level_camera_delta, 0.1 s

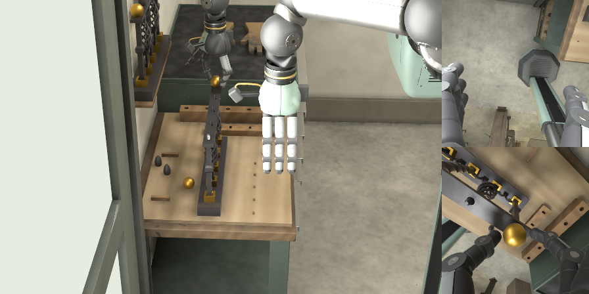R -22 916 1858, 0 100 0, -62 0 79, 38, tips 0 -28 145, 23 103 129, 0 27 147, -23 102 129. L 106 757 1238, 0 100 0, 3 0 100, 126, tips 0 76 145, 23 -74 147, 0 -74 147, -23 -74 147. Base. Camera 2025, 0 52 85, 100 1 0

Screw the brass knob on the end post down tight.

R500500500500501500495t500504500i500499500m500497500r500499500 L500500500 B500500500
